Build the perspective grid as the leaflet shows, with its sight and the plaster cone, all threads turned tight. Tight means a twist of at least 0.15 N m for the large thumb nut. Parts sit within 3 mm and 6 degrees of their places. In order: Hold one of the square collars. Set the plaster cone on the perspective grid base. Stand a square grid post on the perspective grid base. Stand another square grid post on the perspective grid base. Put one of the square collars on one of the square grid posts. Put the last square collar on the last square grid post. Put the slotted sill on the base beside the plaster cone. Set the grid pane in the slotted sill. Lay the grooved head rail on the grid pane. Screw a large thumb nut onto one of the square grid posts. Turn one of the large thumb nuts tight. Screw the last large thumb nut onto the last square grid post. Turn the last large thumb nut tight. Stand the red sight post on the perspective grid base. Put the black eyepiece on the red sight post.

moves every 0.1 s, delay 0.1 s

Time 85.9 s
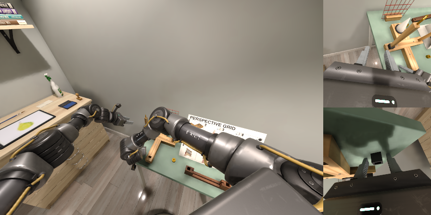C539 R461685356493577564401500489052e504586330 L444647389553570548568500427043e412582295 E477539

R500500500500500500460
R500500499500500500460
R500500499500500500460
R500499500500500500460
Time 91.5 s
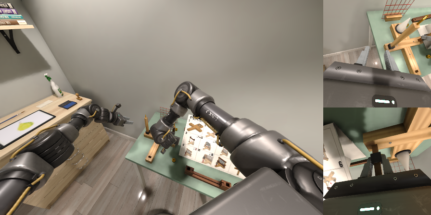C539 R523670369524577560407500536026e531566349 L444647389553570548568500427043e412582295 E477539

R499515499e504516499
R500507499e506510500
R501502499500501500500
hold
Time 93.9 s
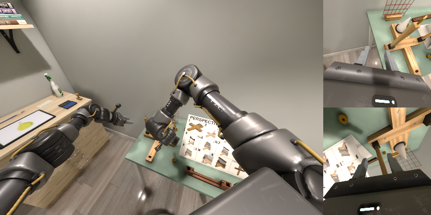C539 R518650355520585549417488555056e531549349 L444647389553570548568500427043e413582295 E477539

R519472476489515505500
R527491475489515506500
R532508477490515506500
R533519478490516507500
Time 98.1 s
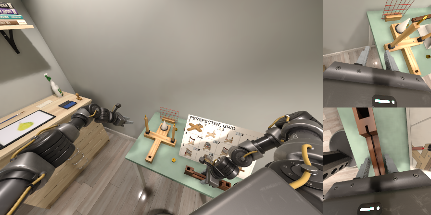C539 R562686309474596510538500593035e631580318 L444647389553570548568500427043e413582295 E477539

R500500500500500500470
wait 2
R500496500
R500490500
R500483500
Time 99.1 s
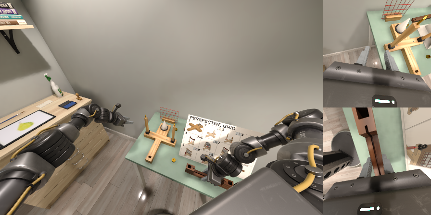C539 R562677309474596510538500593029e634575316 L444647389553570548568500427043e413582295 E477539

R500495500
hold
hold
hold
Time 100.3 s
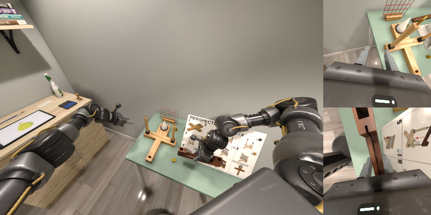C539 R551663331473596507527500596029e626569326 L444647389553570548568500427043e413582295 E477539

R465466524500495500500e469481528
R464465522500496500500
R463466520500497500500
R463465519500497500500
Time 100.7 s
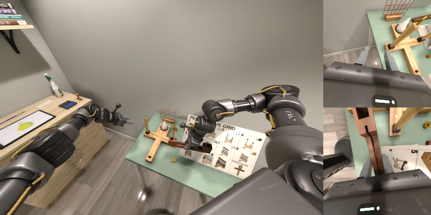C539 R538651340473596506521500598029e614562337 L444647389553570548568500427043e413582295 E477539

R464465519
R463466519
R463467521500501500500
R463468523500502500500e464477513
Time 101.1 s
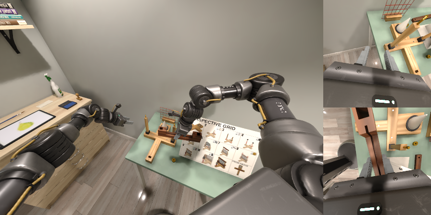C539 R520635349473596505519500598029e600554345 L444647389553570548568500427043e413582295 E477539

R463471526500503500500e463477511
R463474530501504500500
R466480534501506500500
R468486538501508500500
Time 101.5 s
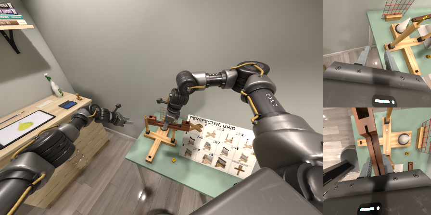C539 R507624359473596506522500597029e585545350 L444647389553570548568500427043e413582295 E477539

R473497538500509500500
R479505536500509500500
R488512526501506500500
R495514516501504500500
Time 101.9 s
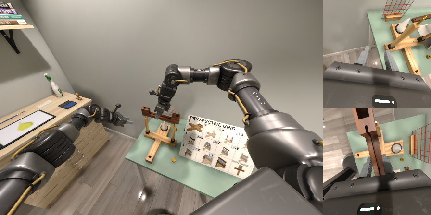C539 R495622376474596509535501594029e571544353 L444647389553570548568500427043e413582295 E477539

R500510506
hold
hold
hold
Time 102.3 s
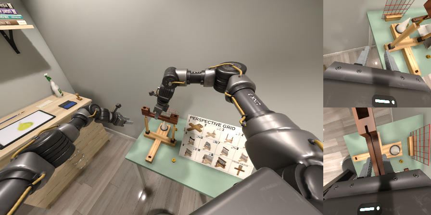C539 R494626378475596510537500593029e568546353 L444647389553570548568500427043e413582295 E477539

hold
R500508500
R500517499
R500521499
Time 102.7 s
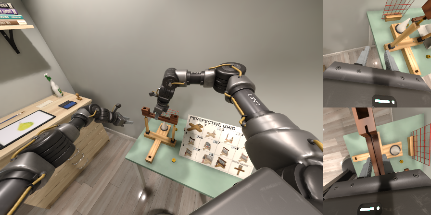C539 R494628378475596510537500593029e568547353 L444647389553570548568500427043e413582295 E477539

R500520500
R499517500
R500518499
R500525499
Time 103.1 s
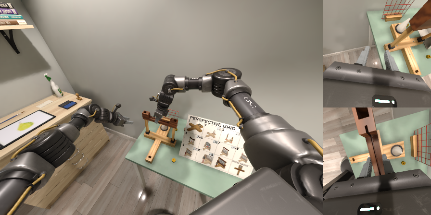C539 R494636378475596510537500593029e567552354 L444647389553570548568500427043e413582295 E477539

R500534499e496517500
R500540500
R500541501
R500541500
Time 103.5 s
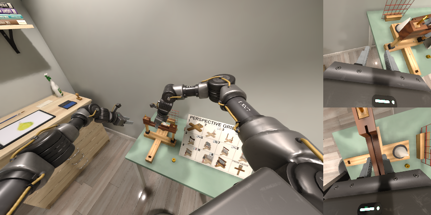C539 R494650378475596510537500593029e565559354 L444647389553570548568500427043e413582295 E477539

R500540499
R500536499
R500529500
R500520500
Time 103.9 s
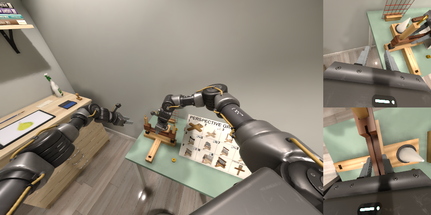C539 R494666378475596510537500593029e563570353 L444647389553570548568500427043e412582295 E477539

R500513500
R501507499
hold
hold
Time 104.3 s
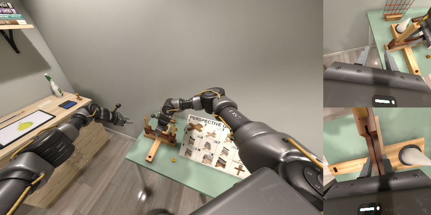C539 R494671378474596510537500593029e562574353 L444647389553570548568500427043e413582295 E477539

hold
R500501500500500500517
hold
hold
hold
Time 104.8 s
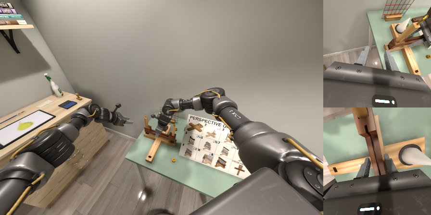C539 R494672378474596510537500593046e562575352 L444647389553570548568500427043e413582295 E477539

R500499500
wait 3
R501487499
R503473499
R506459501
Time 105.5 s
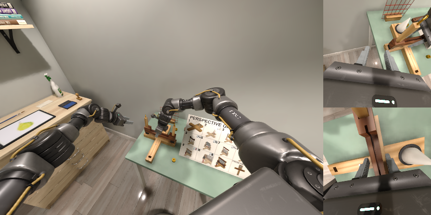C539 R494670378475596510537500593046e562573353 L444647389553570548568500427043e413582295 E477539

R509454504500500500486
R514455516
R519461529500500501500
R522469540502500506500
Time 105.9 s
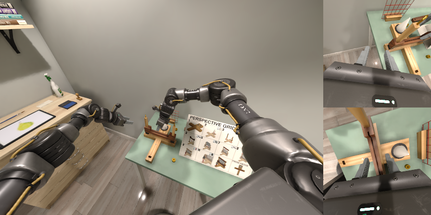C539 R498652381474596511537500593046e569562354 L444647389553570548568500427043e413582295 E477539

R523476545505500512500
R525482546507500515500
R527483548508500516500
R526485547508500516500
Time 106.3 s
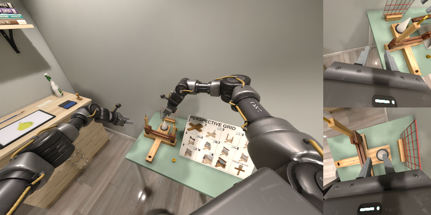C539 R507641399461591516537500593032e581559352 L444647389553570548568500427043e413582295 E477539

R525488547508500515500
R522495542506500512500
R519502537504500507500
R510510525502500503500
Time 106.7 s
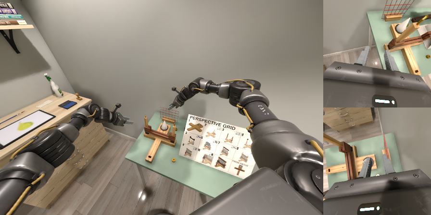C539 R517637418443579524537498593032e588563350 L444647389553570548568500427043e412582295 E477539

R500514512501500501500
R497511504
hold
hold
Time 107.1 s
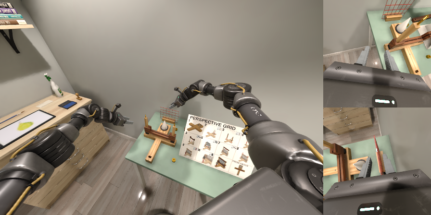C539 R520641425441577525537498593032e583567351 L444647389553570548568500427043e413582295 E477539

hold
R496511501
R492523502
R490528502
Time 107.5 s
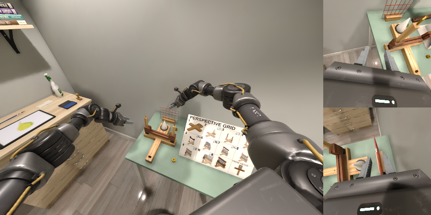C539 R519643426441577525537498593032e582568351 L444647389553570548568500427043e412582295 E477539

R491525503
R493520502
R496514501
R498507501
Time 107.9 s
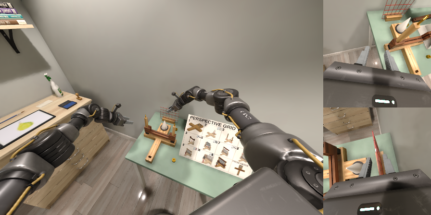C539 R515653426441577525537498593032e575575351 L444647389553570548568500427043e413582295 E477539

hold
hold
R500500499500500500468
hold
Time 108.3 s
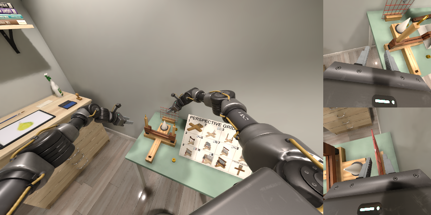C539 R515655427441577525537498593032e573577351 L444647389553570548568500427043e413582295 E477539

hold
R500499500
hold
hold
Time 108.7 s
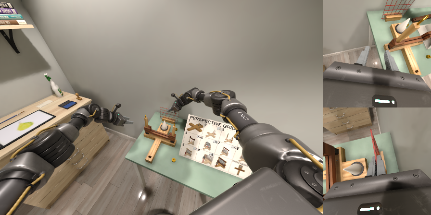C539 R515655427441577526537497593003e573577351 L444647389553570548568500427043e412582295 E477539

R500498499
R500493499
R500486499
R500479499
R500475499
